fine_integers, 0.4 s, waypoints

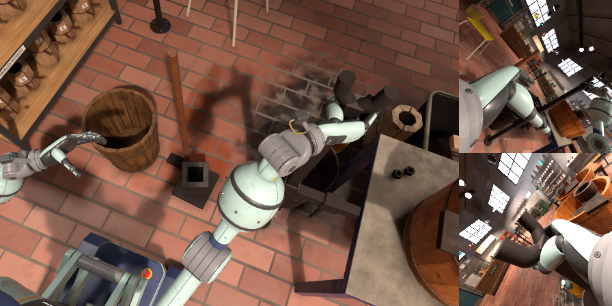R 747 -497 1166, 100 -1 -9, -1 -100 -4, 23, tips 8 29 121, 18 76 123, 4 57 123, -13 67 121. L 494 88 848, -1 -100 8, -100 1 -3, 96, tips 15 12 123, 21 -106 124, 4 -106 125, -13 -107 122. Camera 291 -354 1719, 39 8 -92, 36 -93 7
74744,-49699,116622,-23067,480,-21035,2275,812,2887,12060,1784,7613,12344,397,5711,12346,-1270,6652,12139,49371,8820,84850,11314,-11775,12586,9600,1501,1195,12310,2112,-10563,12425,398,-10616,12531,-1257,-10692,12153

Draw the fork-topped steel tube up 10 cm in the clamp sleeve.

74378,-49326,117533,-23198,260,-20901,775,1737,5464,11233,1979,6087,12253,423,5111,12089,-1265,6346,12036,49249,8945,84926,11293,-11784,12615,9600,3201,295,12510,2212,-11263,12125,398,-10916,12531,-1257,-10692,12153
